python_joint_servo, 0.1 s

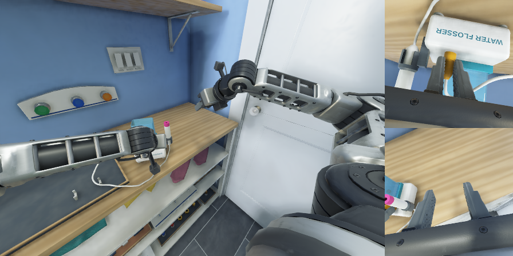R joints 73 86 -56 127 -117 70 49, 467 -365 214, 75 -8 -66, -10 -99 0, 44. L joints 94 -4 -106 83 -133 57 -100, 527 -162 80, 66 -33 -67, 44 90 0, 14. Torso joints 375. Camera 112 -53 418, 68 -49 -55, -59 -81 0
right.servo_j([1.273, 1.502, -0.982, 2.211, -2.042, 1.226, 0.859])
right.gripper.move(0.044)
left.servo_j([1.641, -0.070, -1.843, 1.442, -2.320, 0.996, -1.738])
left.gripper.move(0.014)
torso.move(0.375)

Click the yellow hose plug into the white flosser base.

right.servo_j([1.271, 1.503, -0.984, 2.213, -2.045, 1.223, 0.860])
left.servo_j([1.639, -0.068, -1.844, 1.447, -2.333, 0.995, -1.728])
left.gripper.move(0.030)
